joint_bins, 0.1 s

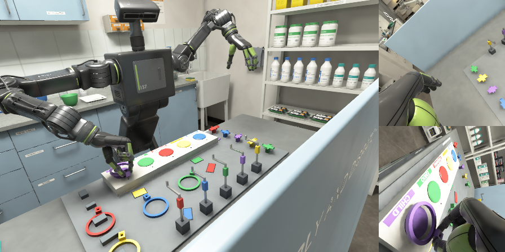R joints 78 87 -91 112 118 -42 -91, 426 -323 67, 49 0 -87, 1 100 0, 3, tips 15 34 124, 16 58 125, 7 45 63, -10 43 56, -22 42 51. L joints -7 129 28 123 103 -58 53, 414 257 300, 0 0 -100, -100 0 0, 96, tips 15 12 123, 21 -106 124, 4 -106 125, -13 -107 122, -28 -104 102. Torso joints 435. Base. Camera 961 -512 423, -70 59 -39, 66 75 -6

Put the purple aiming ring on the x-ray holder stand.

127 127 127 128 127 129 130 0 128 128 128 128 128 128 128 128 128 128 128 128 128 128 128 128 128 128 128 128 128 128 255 128 128 128 128 128 128 128 128 128 128 128 128 128 128 128 128 128 128 128
